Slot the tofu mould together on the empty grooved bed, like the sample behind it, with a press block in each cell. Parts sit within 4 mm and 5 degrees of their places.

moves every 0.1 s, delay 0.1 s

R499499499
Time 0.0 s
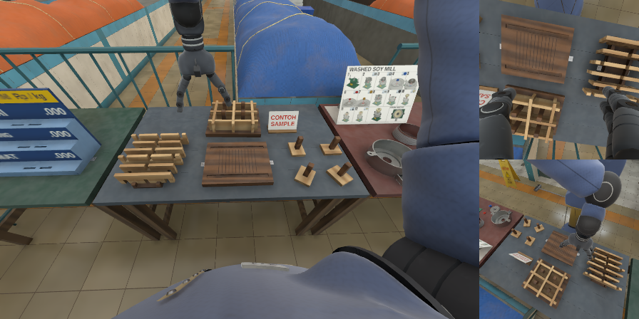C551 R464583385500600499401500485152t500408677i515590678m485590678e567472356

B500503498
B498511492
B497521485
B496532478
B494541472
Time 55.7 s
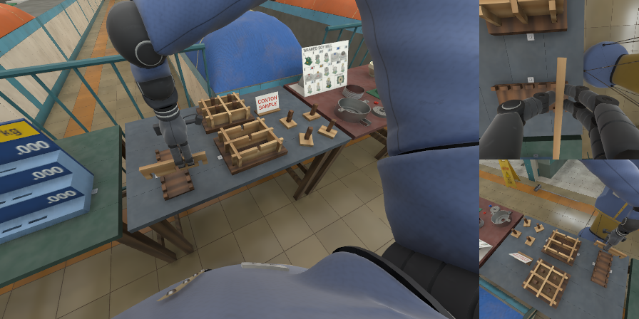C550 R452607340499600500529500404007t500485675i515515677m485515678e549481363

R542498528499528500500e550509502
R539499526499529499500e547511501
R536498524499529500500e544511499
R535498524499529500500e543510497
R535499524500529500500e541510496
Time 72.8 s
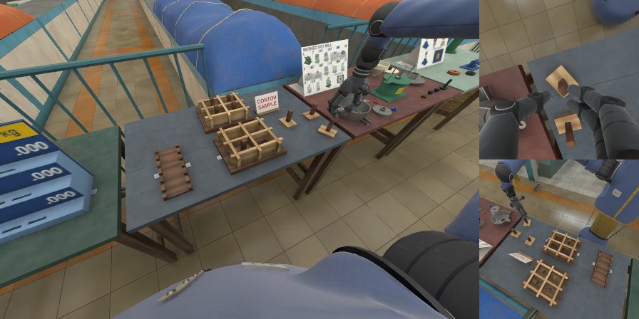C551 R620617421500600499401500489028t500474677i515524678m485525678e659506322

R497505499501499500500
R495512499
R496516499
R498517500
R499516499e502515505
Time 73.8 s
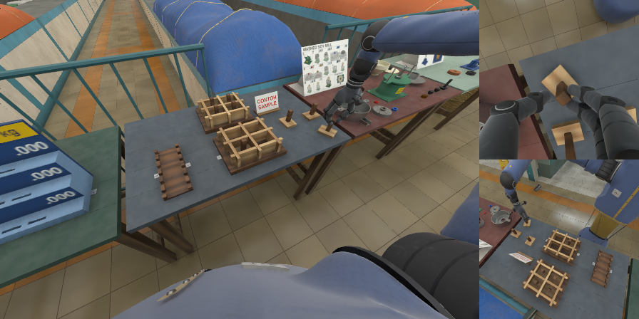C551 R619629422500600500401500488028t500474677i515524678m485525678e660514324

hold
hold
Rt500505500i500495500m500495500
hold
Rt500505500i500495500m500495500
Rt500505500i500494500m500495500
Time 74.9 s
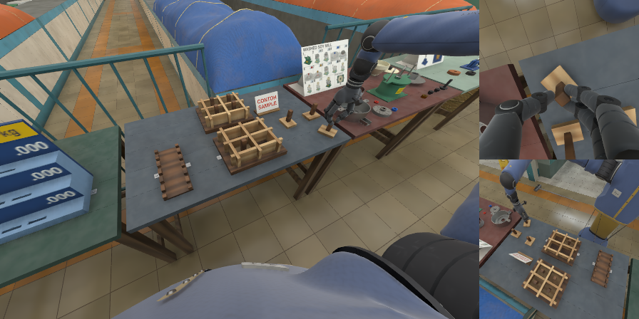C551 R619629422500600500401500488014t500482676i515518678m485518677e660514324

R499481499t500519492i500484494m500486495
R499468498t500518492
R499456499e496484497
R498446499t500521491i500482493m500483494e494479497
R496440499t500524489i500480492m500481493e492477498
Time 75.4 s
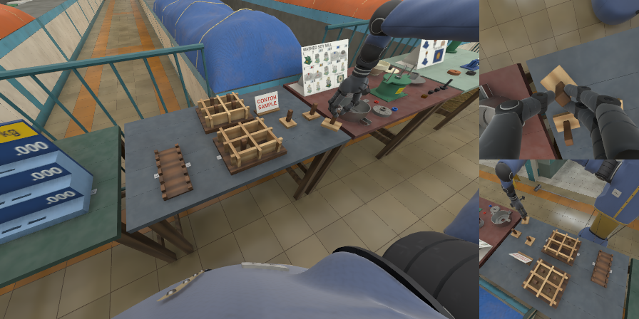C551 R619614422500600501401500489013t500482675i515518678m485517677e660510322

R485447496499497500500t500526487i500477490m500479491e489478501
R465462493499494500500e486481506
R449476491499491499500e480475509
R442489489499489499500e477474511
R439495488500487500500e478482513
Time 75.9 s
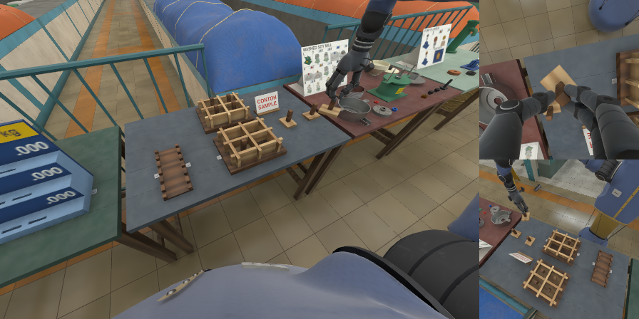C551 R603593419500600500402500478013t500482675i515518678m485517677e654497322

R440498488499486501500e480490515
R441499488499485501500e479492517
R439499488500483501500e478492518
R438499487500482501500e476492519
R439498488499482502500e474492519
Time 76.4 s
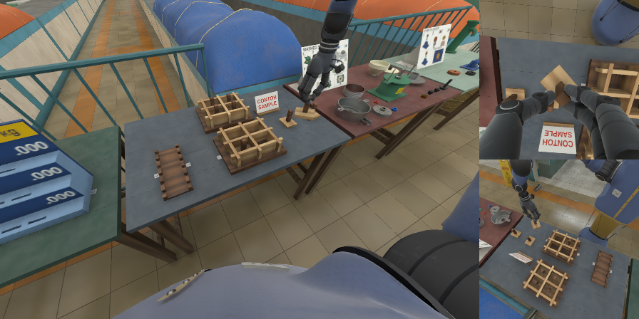C551 R570593412501600500413500451013t500482675i515518678m485517677e642488330

R439498488499482502500e471492519
R439498488500481501500e469492520
R440498488500482501500e468493520
R439498488499482501500e465493520
R440499488499483501500e464494519
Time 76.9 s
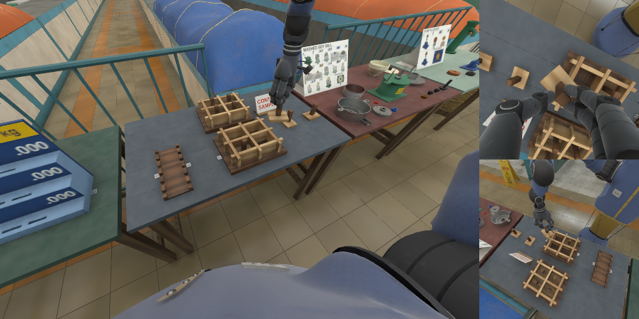C551 R538593406500600499434499425013t500482675i515518678m485517677e624481340

R440499488500484501500e462495519
R440498488500485501500e461495518
R440500488500486501500e459497518
R443506489500488501500e460501518
R451515490499490501500e466510520
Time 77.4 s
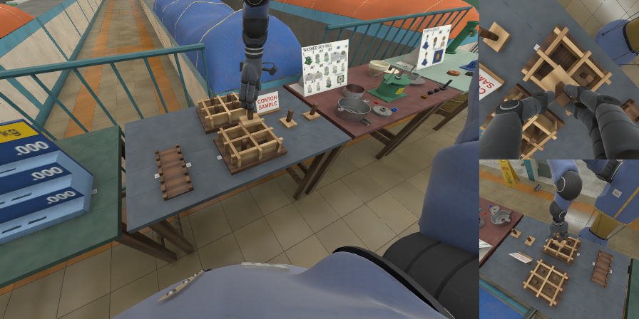C551 R506594400500600498459499409013t500482675i515518678m485517677e601476350

R464520493500493501500e479520520
R481523496500497501500e491522517
R493518497e498515510
R498507498
hold
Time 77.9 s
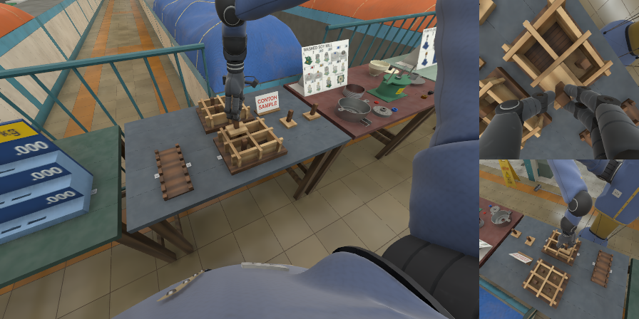C551 R493604397500600497467497406013t500482675i515518678m485517677e589482358

hold
hold
R500503500500499501500
R500508500500499502500
R499510500
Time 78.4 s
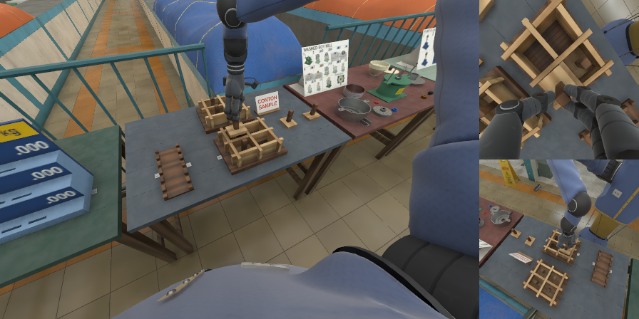C551 R493605397499600497467497406013t500482675i515518678m485517677e590483358

R499510499
R498513499
R499516499
R499517499
R500516499
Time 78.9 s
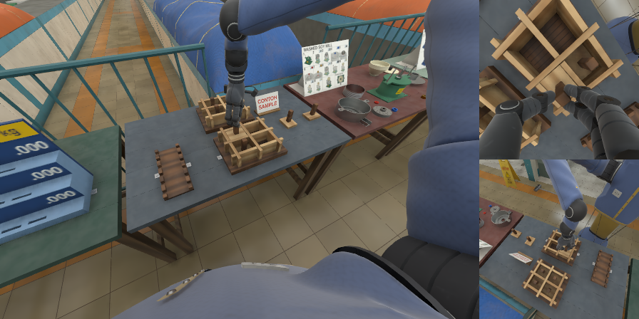C551 R493613397498600497467497406013t500482675i515518678m485517677e590489361

R500516498e499510505
R499514498e499509505
R498511499e499509505
R499509499e500508504
hold
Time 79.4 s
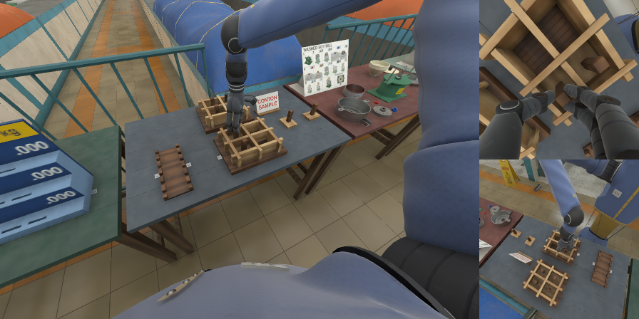C551 R493621397498600497467497406013t500482675i515518678m485517677e590493364

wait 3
R499499499t500519491i500483493m500484493
Rt500507497i500494498m500494498
Rt500499500i500501500m500501500
Rt500498500i500502500m500502500
Rt500497500i500503500m500503500
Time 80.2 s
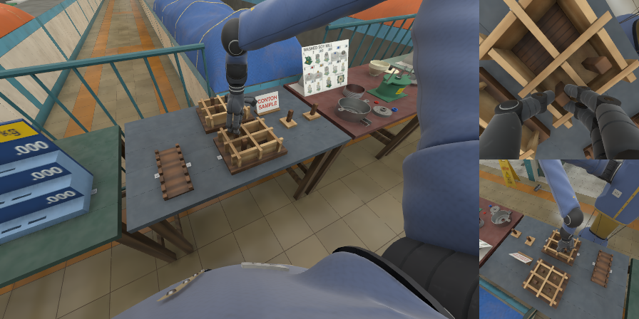C551 R493623397498600497467497406016t500480676i515519678m485518678e590494364

Rt500497500i500504500m500504500
hold
hold
R500497499t500498500m500502500
R500486499i500501500
R502474501t500498501
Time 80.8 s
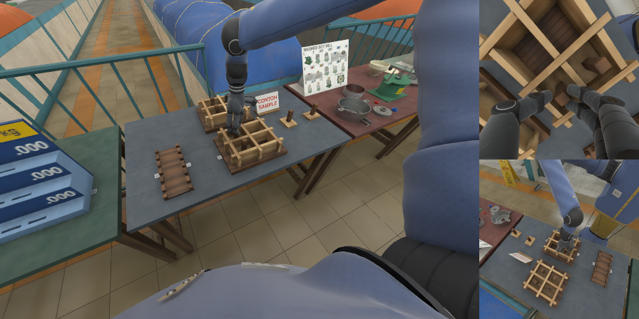C551 R493622397498600497467497406025t500476676i515524678m485523678e590494364

R515470508
R529471517e521487486
R542480525t500499500e525492487
R547490528500499499500e526499490
R550497530e525503491
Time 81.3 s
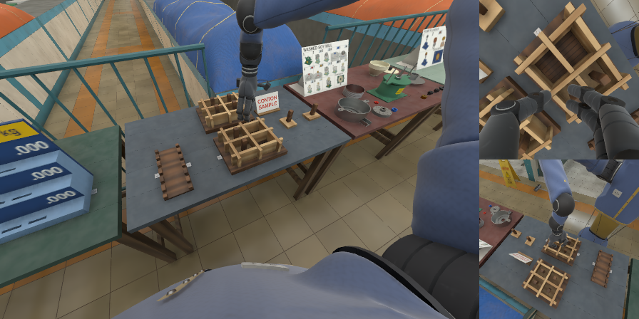C551 R507609406498600497468497405027t500474677i515524678m485524678e599487358

R550498530501500499500e523504492
R549498529e521505493
R550498529e519506494
R550499529502500498500e516505494
R550499529e514505495
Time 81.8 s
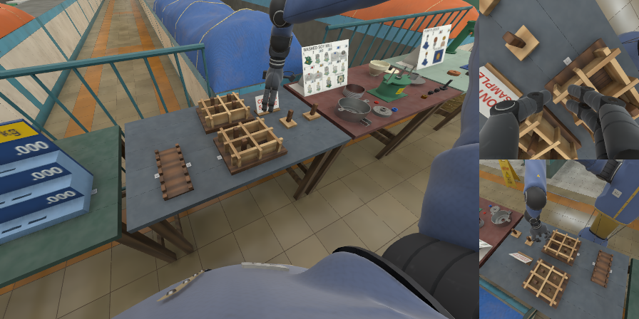C551 R535609423498600498468497405028t500474677i515524678m485524678e612489352

R550499530e512506497
R548500529501499499500e510509499
R545504528e513521503
R540510524e512525506
R528517516
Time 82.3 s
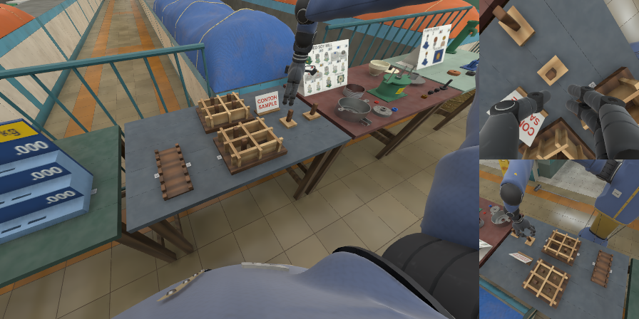C551 R562611440499600499469498405028t500474677i515524678m485524678e620493351

R514519508
R504512502
R499502499502500499500
hold
hold
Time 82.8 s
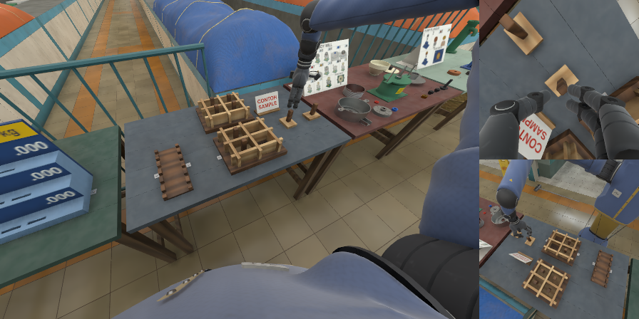C551 R567618443500600500469500405028t500474677i515524678m485524678e622499352

R499506499
R499513499
R499517499
R499516499e501517507
R499515498e504522507
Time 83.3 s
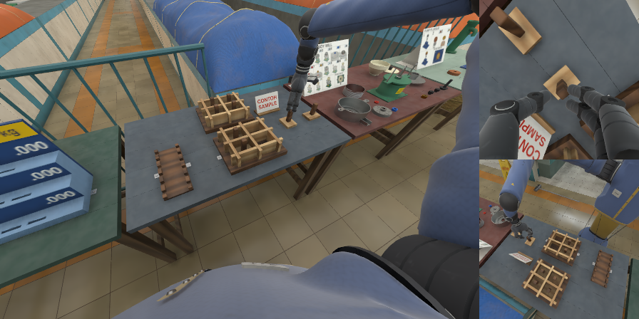C551 R567624443500600500469500405028t500474677i515524678m485524678e622502353

R499513498e504520506
R499506499
R499501499
hold
hold
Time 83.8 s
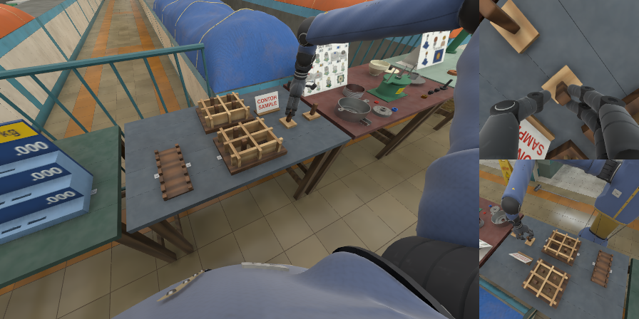C551 R567629443500600500469500405028t500474677i515524678m485524678e624509355

Rt500504500i500496500m500497500
Rt500505500i500495500m500496500
Rt500505500i500495500m500496500
Rt500505500i500495500m500496500
Rt500505500i500499500m500496500
Rt500501500i500499500m500499501
Rt500511496i500491497m500493498
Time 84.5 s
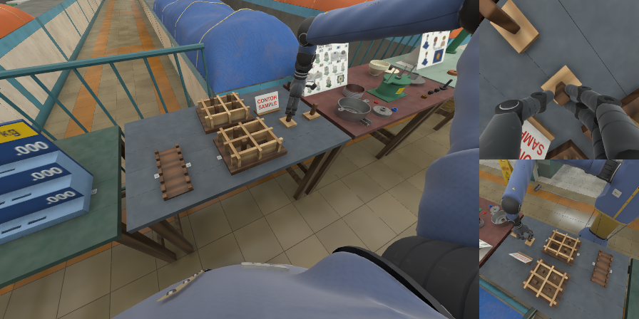C551 R567629443500600500469500405017t500480677i515520679m485519678e624509355

Rt500519491i500484493m500487494
R499497498i500484494
R499487499m500487495
R500475499t500518492i500484494m500486495
R499461499t500519492i500482494m500485495
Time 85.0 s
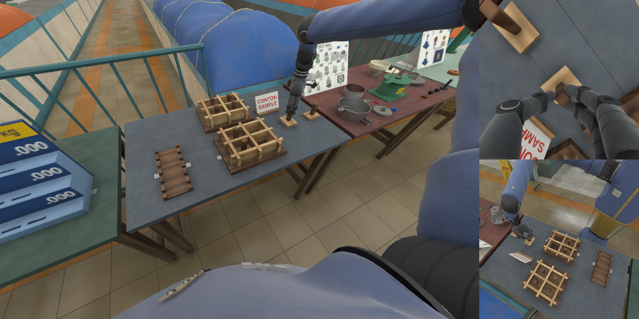C551 R567625443500600500469500405013t500482676i515519678m485518677e624508354

R499452498t500520491i500481493m500484494
R498443498t500523490i500479492m500482493e492474493
R495442494499499499500t500525488i500478491m500481492e490472492
R483453480499490499500e493475491
R471470466499480500500t500524488
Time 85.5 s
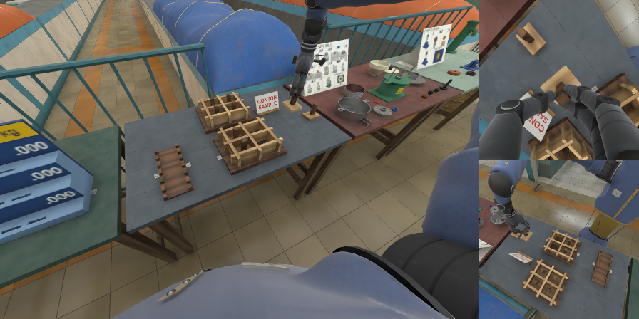C551 R567601442500600501470501405013t500482676i515518678m485517677e623495349

R467484460499473500500t500523489
R468493461499470500500i500479491m500482492
R469498464499469500500e498491496
R471499466499469500500e496491497
R472499467499469500500e496492498
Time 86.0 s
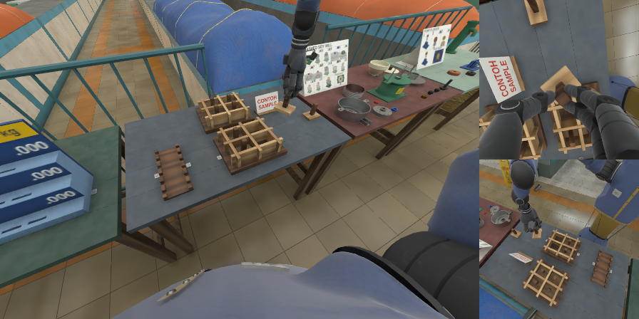C551 R551593424500600500517500402013t500482676i515518678m485517677e624486343

R473498468499469500500e496493498
R473499468499470500500e495494499
R473499467499470500500e494494499
R471499465499469500500e493493500
R470502464499470500500e492494501
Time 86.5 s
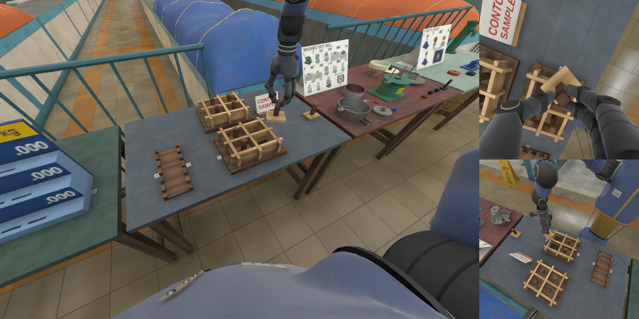C551 R537593406501600500569499428013t500482676i515518678m485517677e621480342

R471511465499473500500e491498505
R473519468499477500500e491504509
R482523479499485501500e494509510
R491523490499493501500
R497513496
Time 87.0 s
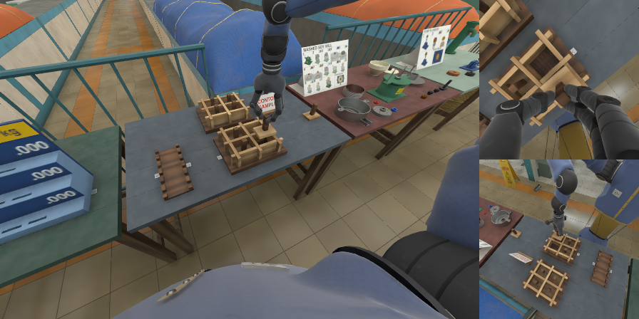C551 R524602389502600500594498467013t500482676i515518678m485517677e616479344

hold
hold
R499498499
R499499499
R498501498500499498500
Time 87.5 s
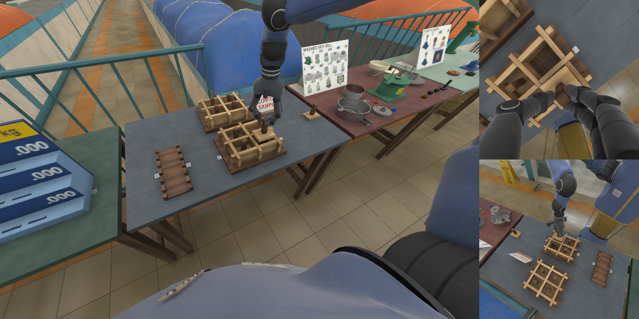C551 R523605389501600499595499468013t500482676i515518678m485517677e616481346

R497502498501499496500
R497503498501499497500
R498504498
R500506499
R500509499
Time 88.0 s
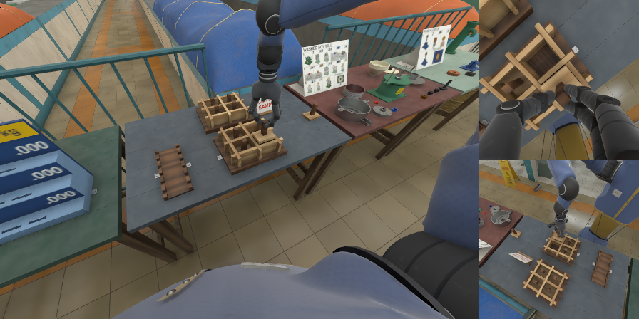C551 R523607388505600500595496469013t500482676i515518678m485517677e612481347

R499513499
R499515499
R499516499
R499516499
R499516499e498509506
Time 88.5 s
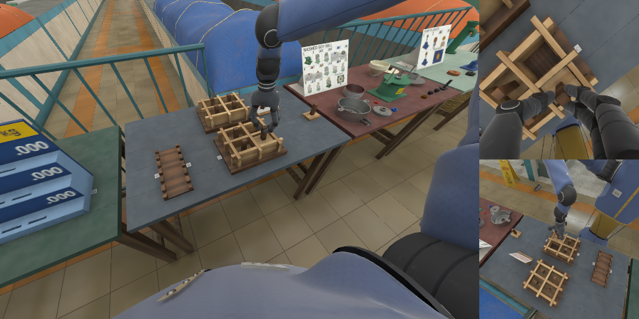C551 R523616389504600500595496469013t500482676i515518678m485517677e612485350

R499515499
R499512498
R500508498
R500503499
R499500499
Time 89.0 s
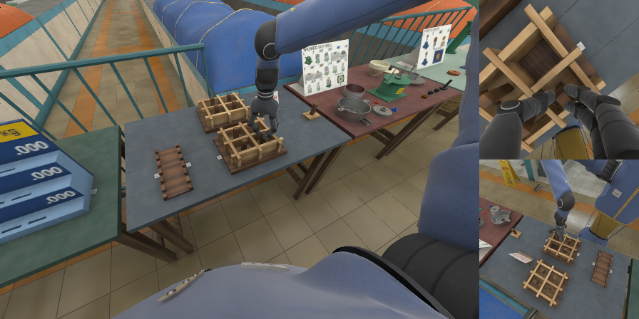C551 R523623388504600500595496469013t500482676i515518678m485517677e611489353

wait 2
Rt500512496i500489496m500490497
Rt500501500i500499500m500499500
Rt500499500i500501500m500501500
Rt500497500i500502500m500502500
Rt500496499i500503499m500503499
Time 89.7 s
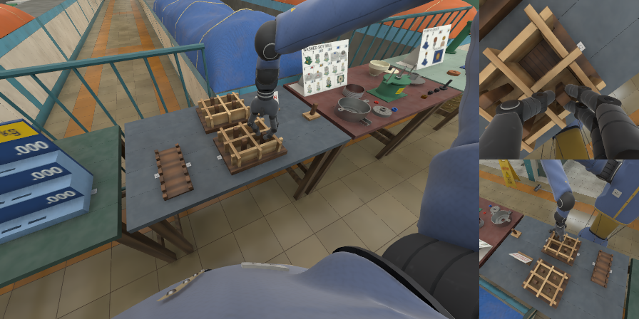C551 R523623389504600500595496469016t500481676i515520679m485519678e611489353

Rt500495500i500504500m500505500
Rt500496500i500504499m500505500
Rt500497501i500502500
R500491499
R500477500500501500500
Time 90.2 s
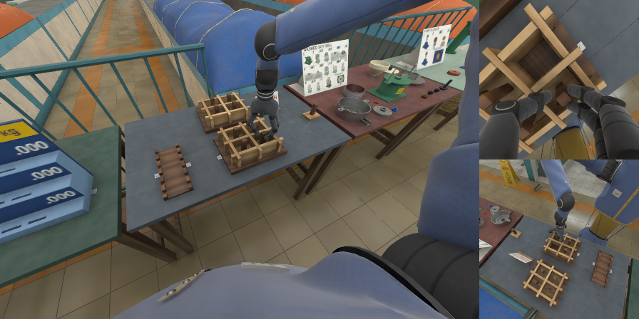C551 R523623388504600500595496469027t500475676i515525678m485524678e611489353

R509469507500505500500
R524468520500511500500e517490485
R538476531500517500500e522497486
R545487537500521500500e524507490
R548495540500525500500e522513493
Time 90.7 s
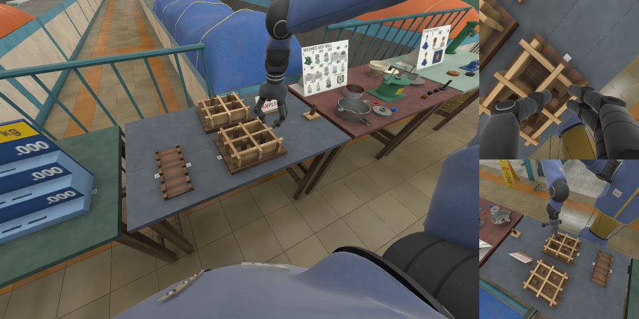C550 R532610397504600500589496455028t500474677i515525678m485525678e618485347

R549498541500528500500e520514495
R548499540501529500500e518515497
R548499539501529500500e514515499
R548499540502530500500e511515501
R548498541502531499500e507515503
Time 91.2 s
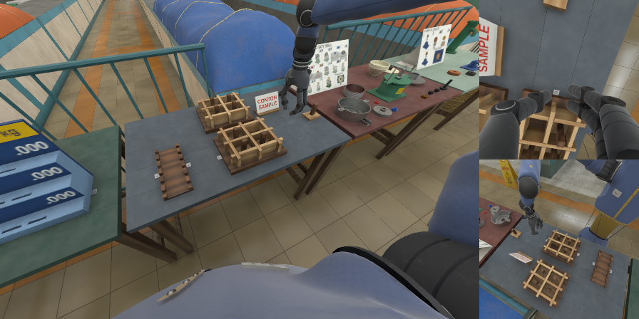C551 R559609419501600497555497417028t500474677i515525678m485525678e629492343

R548499540502531499500e504515506
R548499540502530499500e501515508
R548498541502528499500e497514510
R549499540502527499500e492515513
R547502539502524499500e489516516
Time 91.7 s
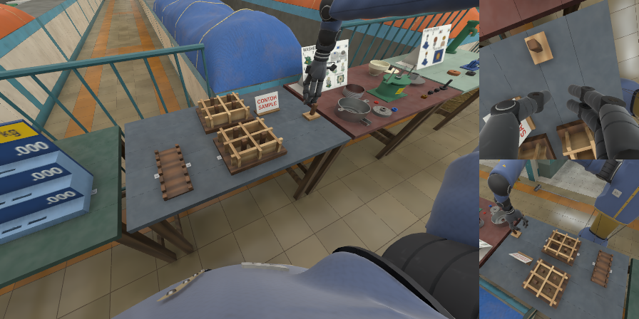C551 R585609442499600498501498400028t500474677i515525678m485525678e631499346

R544507537502520499500
R533514529502514499500
R519521517501509499500
R507518507
R501508502
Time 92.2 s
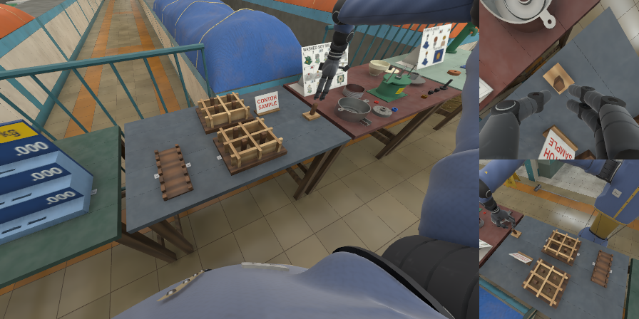C551 R606616460499600499469498405028t500474677i515525678m485525678e626508353

hold
R498497498501500499500
hold
hold
R499506499
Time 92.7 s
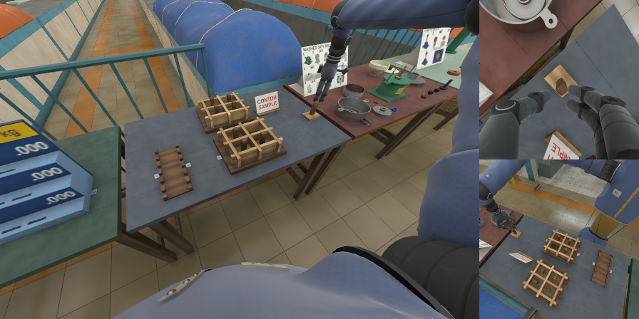C551 R606618460500600500468500405028t500474677i515525678m485525678e626509353

R499512499
R499515499
R499515499
R499516499
R499513499
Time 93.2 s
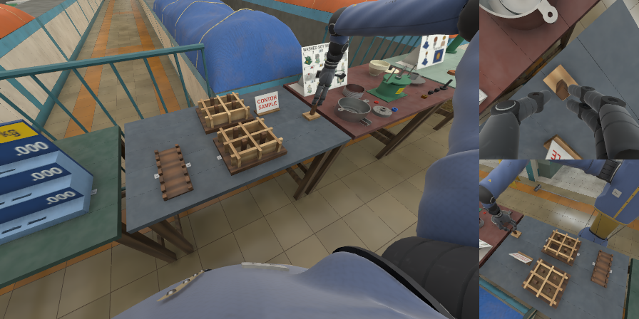C551 R606624461500600500468500405028t500474677i515525678m485525678e626513354

R499506498
hold
hold
R499498499
Rt500505500i500496500m500497500
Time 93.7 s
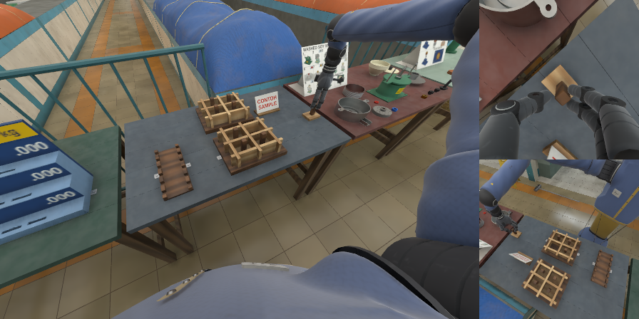C551 R606629460500600500468500405028t500474677i515525678m485525678e627515355

Ri500495500m500491500
Rt500505500i500495500m500495501
Rt500505500i500495500m500496500
Rt500504499i500497499m500498499
Rt500512495i500491497m500492497
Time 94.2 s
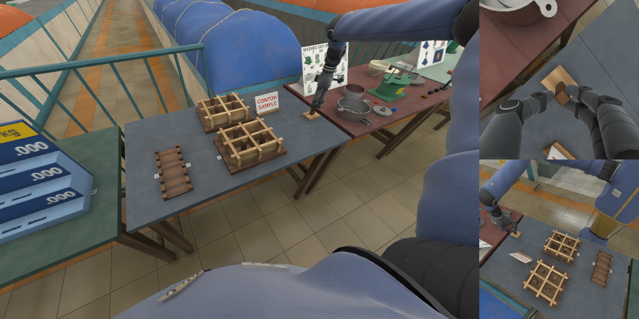C551 R606629461500600500468500405017t500480677i515521679m485519678e627515355

Rt500518491i500485494m500487495
Rt500518492i500485494m500487495
R499496499t500519492i500484494m500485495
R499487499
R499475498i500483494e494490500
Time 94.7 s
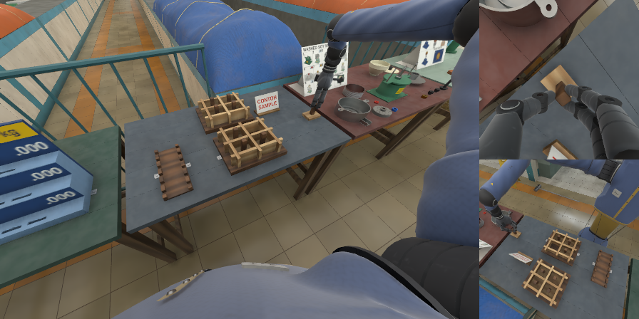C551 R606628460500600500468500405013t500483676i515519678m485517677e627515355

R499461498e493483497
R499449498e490480498
R497441498t500521490i500482492m500484493e487477499
R493442495t500523489i500480492m500482493e486476498
R477454487t500526488i500478491m500480492e491480496
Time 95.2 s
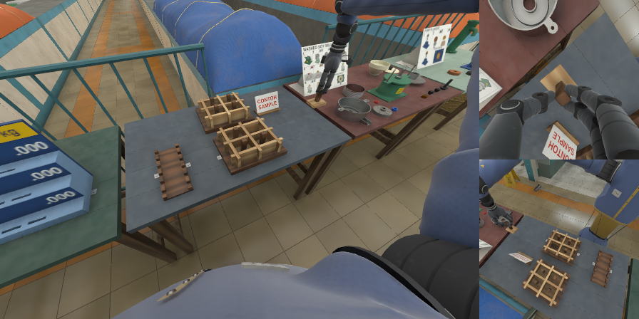C551 R606604460500600501468501405013t500482676i515519678m485517677e625503352

R459469477e497485494
R449484471499500500500e500490495
R446493469t500524488m500481492e499492496
R445498469i500479491e493486497
R445499469498500501500e490487499
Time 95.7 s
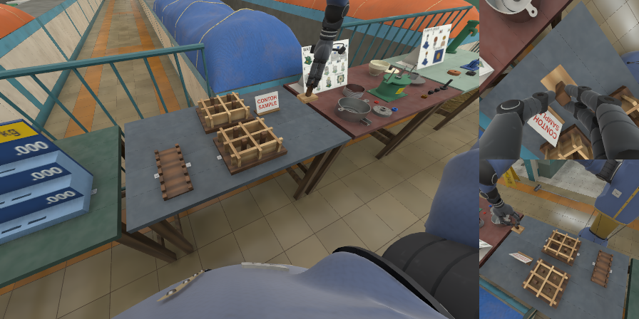C551 R583593447501600501468501405012t500483676i515519678m485517677e625493346

R444499468e491493502
R445499469e492498504
R445499469498500501500e490499506
R445500468e488500508
R445500469t500523489e486499508
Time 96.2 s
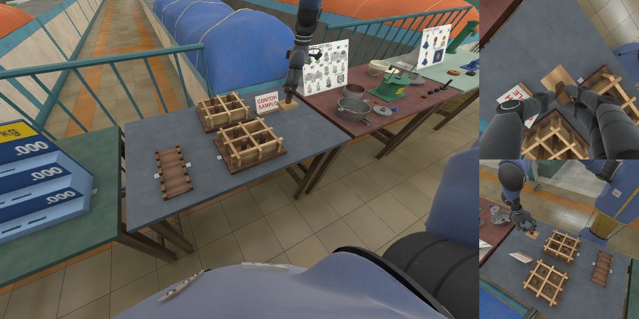C551 R553593430500600499468499405012t500483676i515519678m485517677e621487346

R444499469e478487505
R444499469e475485505
R445501469498500501500e477494509
R452512472e481505513
R461521478e485511514
